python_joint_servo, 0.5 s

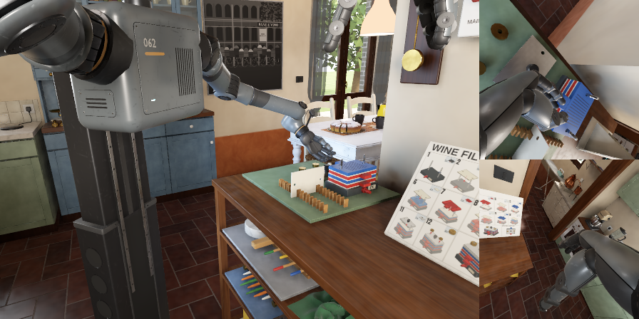R joints 70 65 -33 103 -112 96 -135, 554 -145 522, 0 0 -100, 100 0 0, 96, tips 17 -13 122, 29 106 123, 6 107 125, -18 107 121. L joints -23 62 15 61 128 -52 57, 377 678 141, 80 -59 -13, -20 -47 86, 14, tips 17 -32 123, 25 -62 125, 6 -62 125, -14 -62 121. Torso joints 854. Base. Camera 569 -582 499, -42 86 -30, 90 43 -3
right.servo_j([1.225, 1.132, -0.568, 1.803, -1.947, 1.678, -2.355])
right.gripper.move(0.096)
right.move_thumb(0.017, -0.013, 0.122)
right.move_index(0.029, 0.106, 0.123)
right.move_middle(0.006, 0.107, 0.125)
right.move_ring(-0.018, 0.107, 0.121)
left.servo_j([-0.408, 1.091, 0.268, 1.063, 2.230, -0.905, 0.989])
left.gripper.move(0.014)
left.move_thumb(0.017, -0.032, 0.123)
left.move_index(0.025, -0.062, 0.125)
left.move_middle(0.006, -0.062, 0.125)
left.move_ring(-0.014, -0.062, 0.121)
torso.move(0.854)
base.move(0.000, 0.000, 0.000)

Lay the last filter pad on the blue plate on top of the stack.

left.servo_j([-0.332, 1.028, 0.386, 0.960, 2.184, -1.099, 0.304])
